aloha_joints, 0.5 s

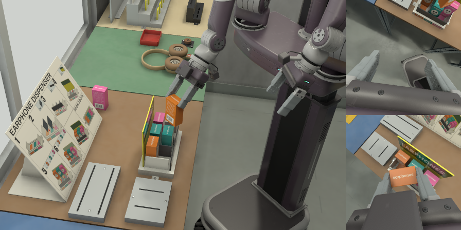R joints -22 10 50 99 37 -21 -20, 489 -63 1062, 64 3 -77, 5 -100 0, 51. L joints 19 -8 13 145 59 22 79, 327 205 1164, 38 -21 -90, -48 -88 0, 94. Torso joints 847. Base. Camera 1243 855 1958, -49 -60 -63, -80 60 5
[0.331, -0.133, 0.220, 2.533, 1.024, 0.387, 1.371, 1.00, -0.393, 0.173, 0.873, 1.733, 0.643, -0.367, -0.344, 0.54, 0.847, 0.000, 0.000, 0.000]

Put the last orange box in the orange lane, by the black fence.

[0.331, -0.133, 0.219, 2.533, 1.024, 0.389, 1.371, 1.00, -0.540, 0.521, 0.465, 1.727, 1.472, -0.511, -0.711, 0.52, 0.847, 0.000, 0.000, 0.000]
